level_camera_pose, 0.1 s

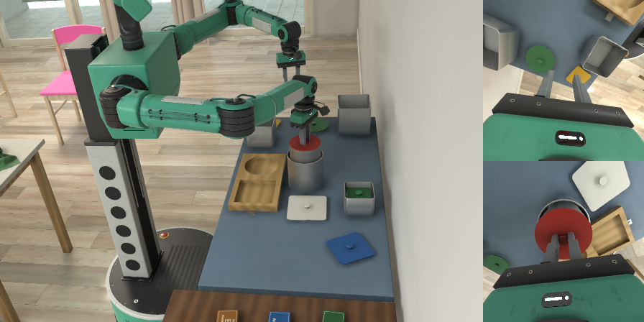R 139 939 1575, 0 100 0, -59 0 -80, 18. L 124 874 1934, 1 100 0, -100 1 -8, 37. Base. Camera 1131, -5 54 84, 100 9 0
R535735644500600500441500420018 L531718734501600500400501492037 B500500500

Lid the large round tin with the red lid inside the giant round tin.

R535744644500600500441500419000 L531718733
